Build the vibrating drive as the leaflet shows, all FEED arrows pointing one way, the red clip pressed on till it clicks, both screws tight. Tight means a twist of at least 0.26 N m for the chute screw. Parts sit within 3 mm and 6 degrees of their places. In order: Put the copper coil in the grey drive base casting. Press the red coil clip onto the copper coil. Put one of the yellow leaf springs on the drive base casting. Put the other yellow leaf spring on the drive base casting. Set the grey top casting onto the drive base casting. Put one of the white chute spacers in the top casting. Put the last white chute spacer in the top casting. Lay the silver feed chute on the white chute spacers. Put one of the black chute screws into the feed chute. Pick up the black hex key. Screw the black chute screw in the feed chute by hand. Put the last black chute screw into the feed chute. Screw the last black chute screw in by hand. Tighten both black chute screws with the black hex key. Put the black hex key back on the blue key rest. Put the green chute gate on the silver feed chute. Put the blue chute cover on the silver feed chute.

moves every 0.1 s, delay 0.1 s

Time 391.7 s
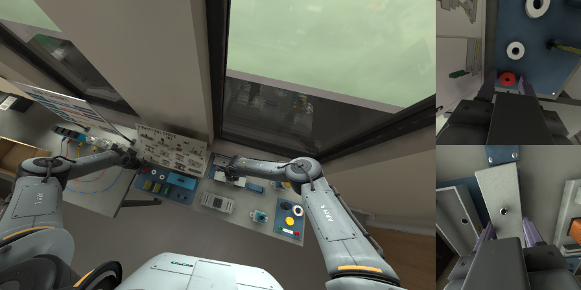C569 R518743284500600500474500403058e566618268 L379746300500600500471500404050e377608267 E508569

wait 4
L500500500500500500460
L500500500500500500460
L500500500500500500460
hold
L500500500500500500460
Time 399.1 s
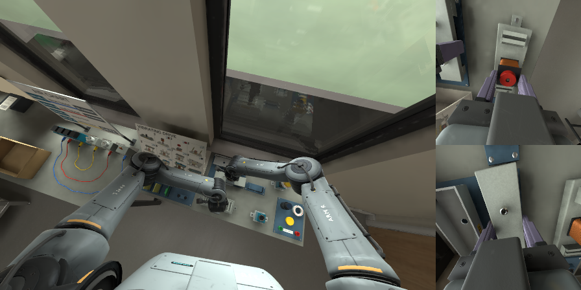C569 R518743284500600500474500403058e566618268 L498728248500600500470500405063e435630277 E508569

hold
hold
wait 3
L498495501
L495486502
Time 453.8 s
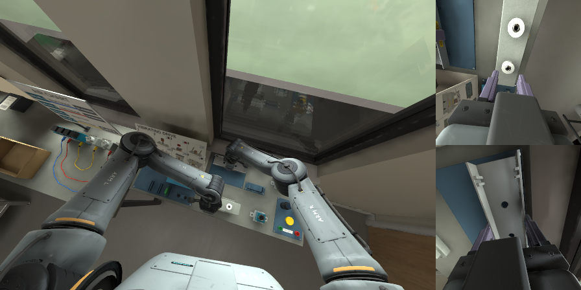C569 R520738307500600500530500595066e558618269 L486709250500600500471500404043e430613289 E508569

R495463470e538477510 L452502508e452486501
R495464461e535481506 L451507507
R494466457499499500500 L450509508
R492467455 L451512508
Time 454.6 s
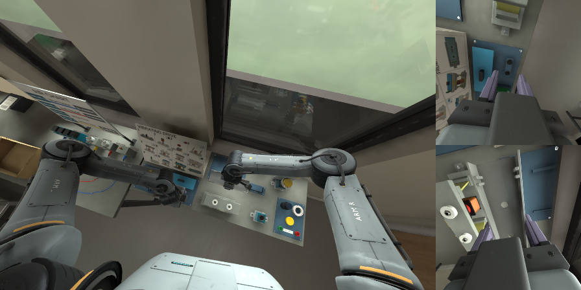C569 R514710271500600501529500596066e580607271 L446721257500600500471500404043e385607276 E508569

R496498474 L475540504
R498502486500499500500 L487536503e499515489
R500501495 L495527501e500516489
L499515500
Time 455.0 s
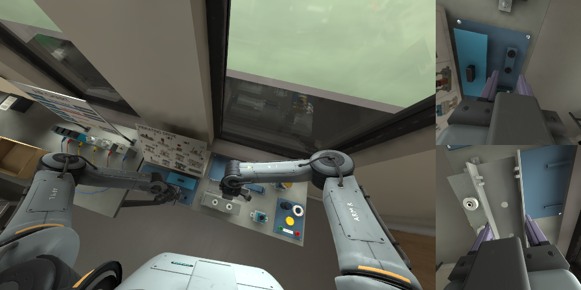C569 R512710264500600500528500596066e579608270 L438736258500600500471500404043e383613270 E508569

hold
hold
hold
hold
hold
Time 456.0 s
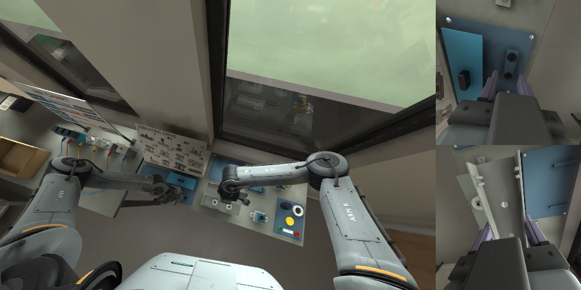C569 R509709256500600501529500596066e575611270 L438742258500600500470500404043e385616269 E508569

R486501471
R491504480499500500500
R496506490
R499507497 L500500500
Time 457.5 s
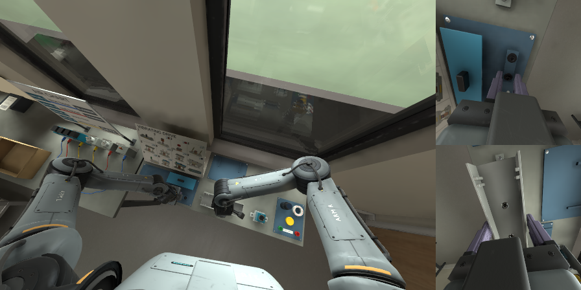C569 R504714246500600500529500596082e570617268 L438742258501600500471500404016e385616269 E508569

hold
hold
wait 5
R500498500
R500490500
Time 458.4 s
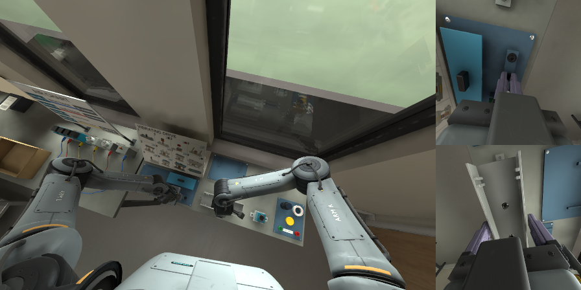C569 R504714246500600500529500596082e570616268 L438742258501600500471500404009e385616269 E508569

R501480501
R509475504
R519475507e516476510
R533481513e531473506
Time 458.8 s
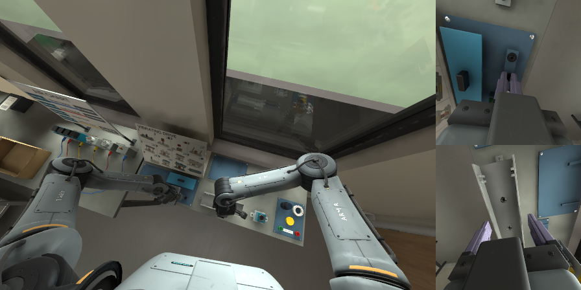C569 R508704248500600500529500596082e574610271 L438742258501600500471500404009e385616269 E508569

R545490519e546476496
R551496521
R551498521
R550499521
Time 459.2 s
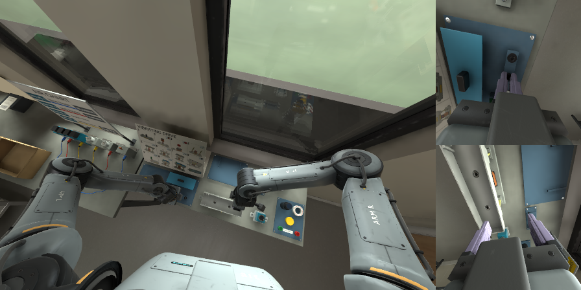C569 R529701257500600500529500596082e596600266 L438742258501600500471500404009e385616269 E508569

R550503520
R545516518e532492478
R536532515e518503483
R524543511500501500500e506514488
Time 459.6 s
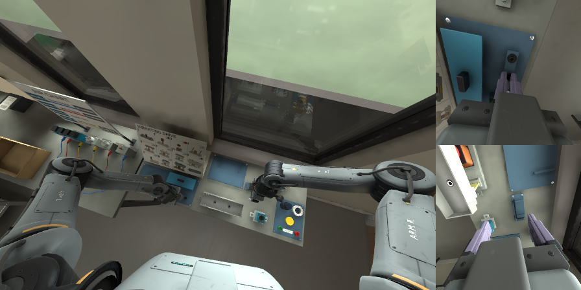C569 R549708265500600500529500596082e610597257 L438742258501600500471500404009e385616269 E508569

R517550507e496522493
R510553504e489527496
R505552502e485529497
R501544500e484525498
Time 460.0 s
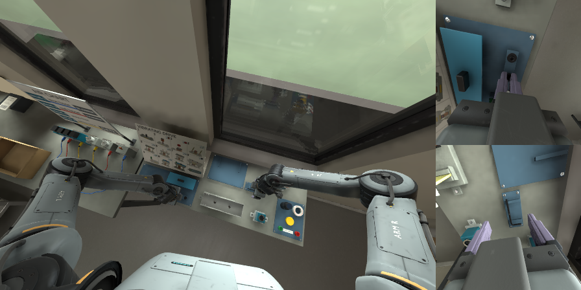C569 R554731267500600499529501596082e606608255 L438742258501600500471500404009e385616269 E508569

R500532500
R501517500
L500500500
hold
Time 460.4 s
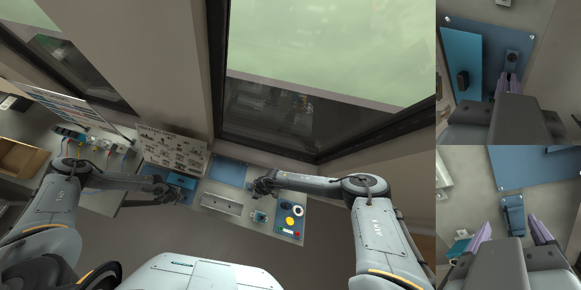C569 R554740267500600500529500596082e603613254 L438742258501600500471500404009e385616269 E508569

hold
hold
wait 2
R500506500500500500460 L500490500
R500511499500500500460 L501478500
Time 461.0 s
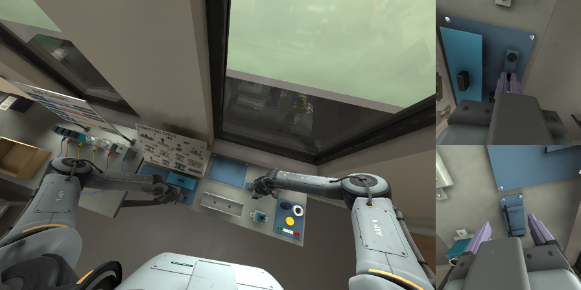C569 R555740267500600500530500596082e602614254 L438740258501600500471500404009e384615269 E508569

R499513498500500500460 L502465500
R500512500 L507457499
R500507500500500500460 L514454497e496483508
R500502500500500500470 L521455496500499501500e506489513
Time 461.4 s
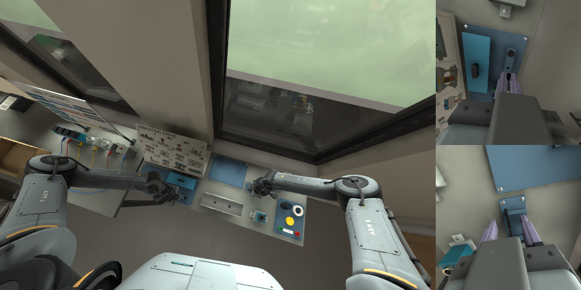C569 R554745266500600500530500596042e600617254 L441722257501600500471501404009e379607270 E508569

L530459495500493501500e517498517
L536465493500487500500e529505521
L542471492500482500500
L546476491500479501500
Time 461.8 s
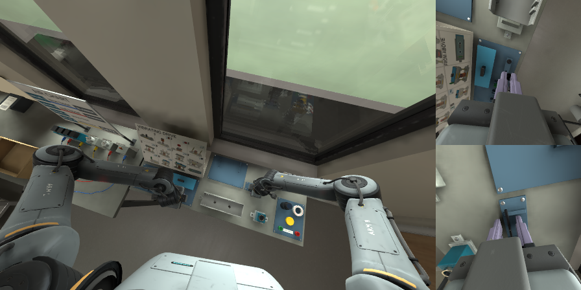C569 R554745266500600500529500596022e600617254 L456706255501600501488501401009e390609278 E508569

L549482490499479501500e563512527
L550486490499480500500e571497531
L550489491500481500500e577488529
L550491490500481500500e578484521
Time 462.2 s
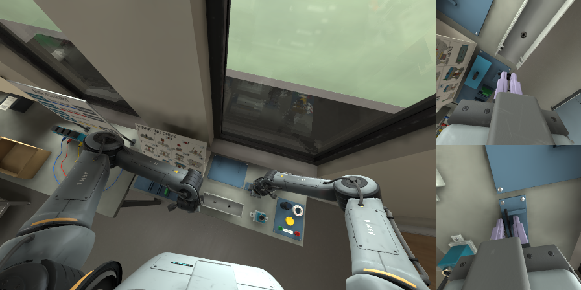C569 R554745266500600500529500596022e600617253 L478699250500600501518501402009e420609290 E508569

L551493489500479500500e576481513
L551495490500477500500e569483504
L551498490500478500500e562487496
L549501490500481500500e551496490
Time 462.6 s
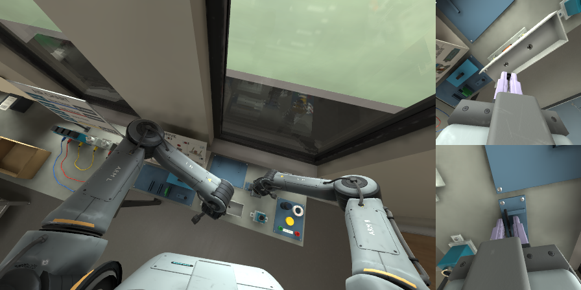C569 R555746266500600500529500596022e600617254 L501697246500600501549501413009e452602292 E508569

R500500500 L539509492500489500500e534507488
L527517494e521512488
L513519497500500499500
L504516499500500499500e497514494
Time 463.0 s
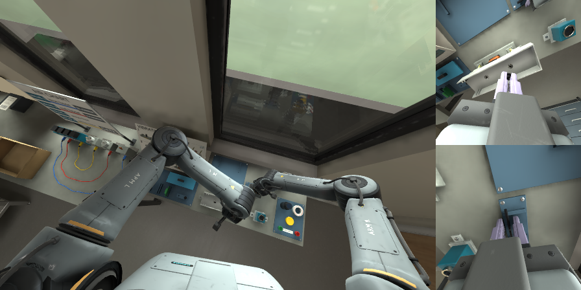C569 R555745266500600500529500596022e600617254 L513703243500600501557501418009e463606287 E508569

L499509501e494511497
hold
L500500500
hold
hold
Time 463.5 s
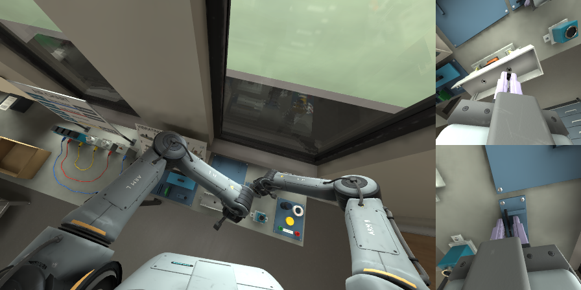C569 R554745266500600500529500596022e600617254 L513706243500600501558501418009e461609286 E508569

hold
hold
R500500500500500500478 L501506500
L502511499499501500500
L501511499
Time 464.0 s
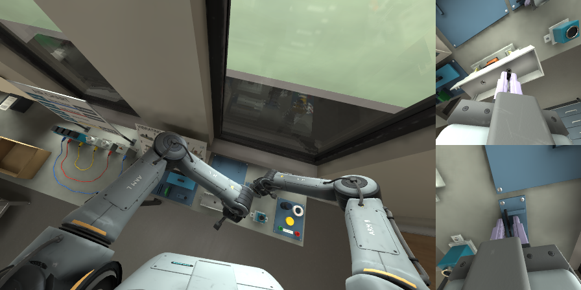C569 R555745266500600500529500596022e600617254 L514708243500600500557500418009e461610286 E508569

L500509500
L500508501
L501507500500500499500
hold
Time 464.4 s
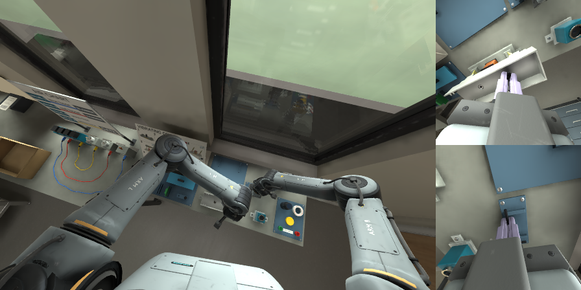C569 R555745266500600500529500596005e600617254 L514712243500600500557500418009e461612285 E508569

L500501500
hold
hold
L500501499500522500500
L500501499500545500500
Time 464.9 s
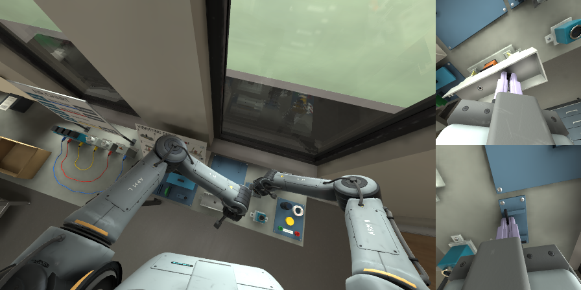C569 R555745266500600500529500596005e600617254 L514712243501600500545500411009e462611285 E508569

L499501500500552500500e505494501
L499501500500552500500e499501500
L499501499500552500500e499502499
L500501499501553500500e501501499
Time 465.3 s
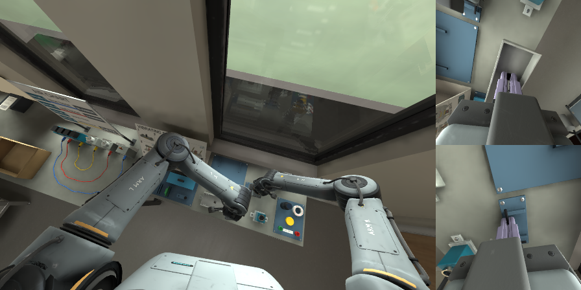C569 R555745266500600500529500596005e600617254 L514712243501600500467500405009e463609285 E508569

L500501499501553500500e501501499
L499501499500552500500e500501500
L499501499500552500500e502498500
L499501499500553500500e501500499
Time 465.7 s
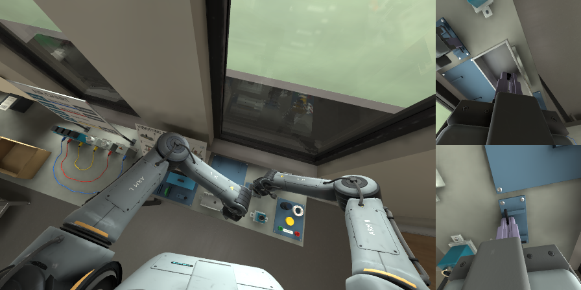C569 R555745266500600500530500596005e600617254 L514712243501600500409501458009e463609286 E508569

L500501499500553500500e499503499
L499501499501552500500e501500500
L499501499501552500500e501500499
L499501499500553500500e498503499
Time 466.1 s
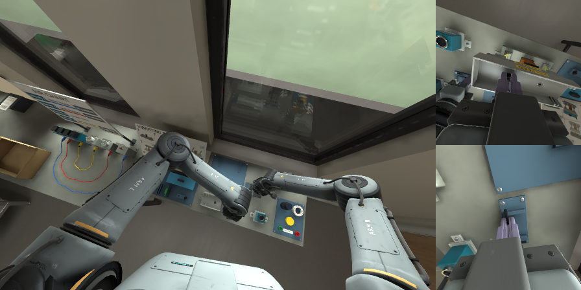C569 R555745267500600500530500596005e600617253 L514712243501600501407500536009e464609285 E508569

L499501499500553500500e500500500
L499501499500552500500e500500500
L499501499500552501500e498503499
L499501500500553501500e501500500
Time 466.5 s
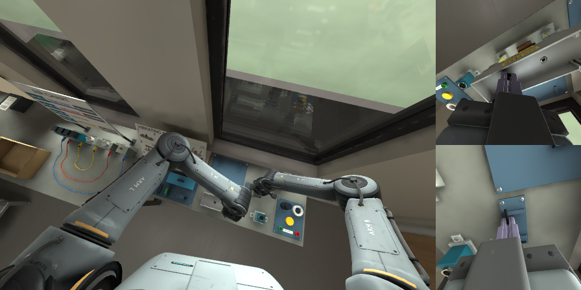C569 R555745266500600500529500596005e600617254 L514712243501600500461500592009e463609285 E508569

L499501500500553500500e500499500
L499501500500552500500e498502500
L499501500500552500500e499502499
L499501500500553500500e499502499
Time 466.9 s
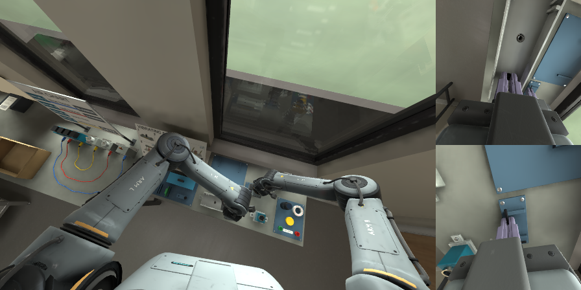C569 R555745266500600500529500596005e600617254 L514712243501600500540500592009e463609285 E508569

L499501500500553500500e500501499
L499501500501553500500e501501499
L499501500501553500500e501501499
L499501500501549500500
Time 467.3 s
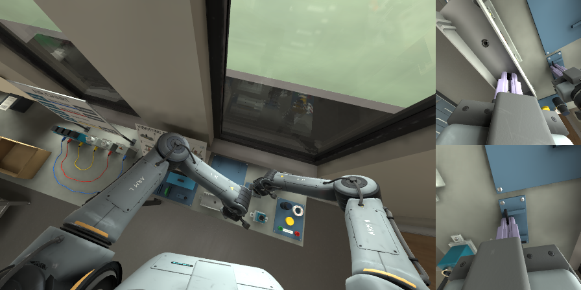C569 R555745266500600500529500596005e600617254 L514712243501600500594499534009e463609285 E508569

L499501500500530500500
hold
L499501500500501500500
hold
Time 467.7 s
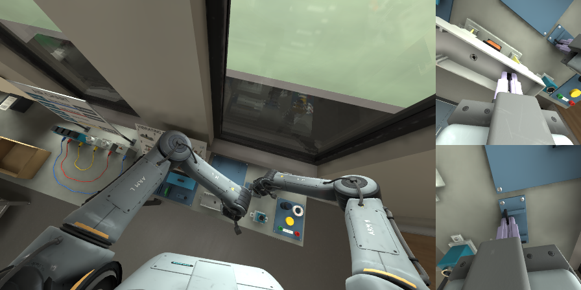C569 R555745266500600500529500596005e600617254 L514712243501600500600499508009e465607286 E508569

L499501500500500501511
hold
hold
hold
hold
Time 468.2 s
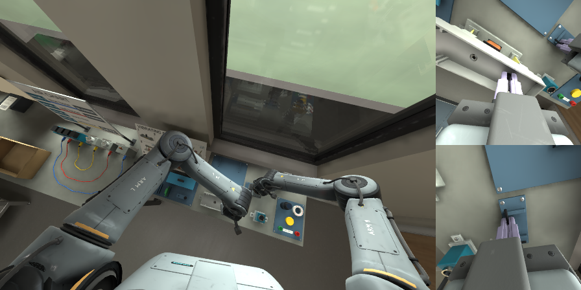C569 R555745266500600500529500596005e600617254 L514712243500600500600500508010e465607286 E508569

hold
hold
hold
L501500500500496500500
L501500500500477500500
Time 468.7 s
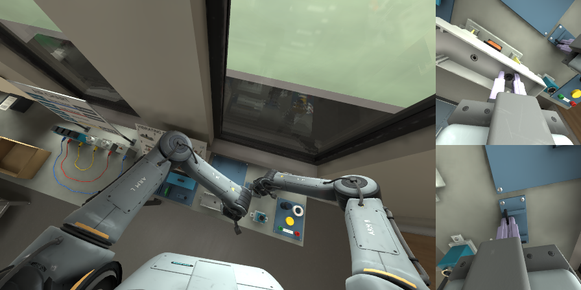C569 R554745266500600500529500596005e600617254 L514713243500600500600500509020e465607286 E508569

L500500500500458499500
L499500500500449500500e482521495
L500500500500448500500
L500500500500448500500
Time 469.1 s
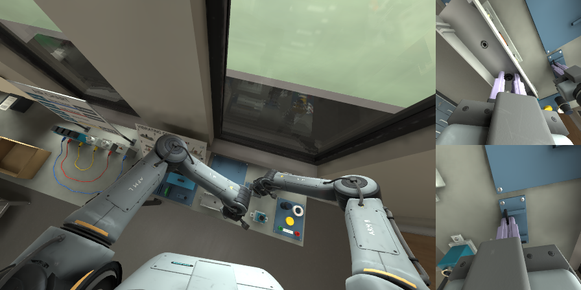C569 R554745266500600500529500596005e600617254 L514713243500600500575500566020e459615283 E508569

L500500500500447500500
L500500500500447500500e494509496
L500501500500448500500e501500500
L501500500500448500500e501500500
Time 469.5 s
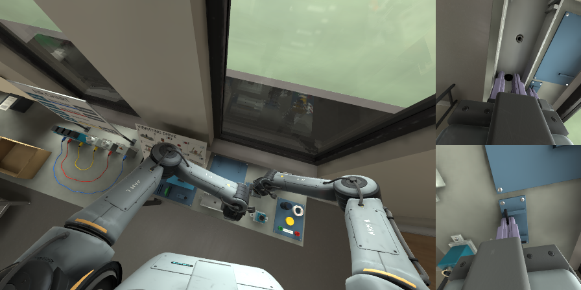C569 R554745266500600500529500596005e600617254 L514713243500600500505500600020e456619282 E508569

L501500500500447500500e501499501
L500500500500448500500e500500500
L500500500500448500500e499500500
L500500500500447500500e500499500
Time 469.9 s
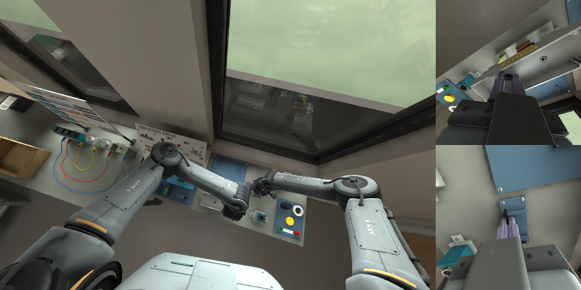C569 R555745266500600500530500596005e600617254 L514712243500600500431500573020e456620282 E508569

L500500500500447500500e499501499
L500500500500448500500e500500500
L499500500500448500500e500501500
L500500500500447500500e500501500
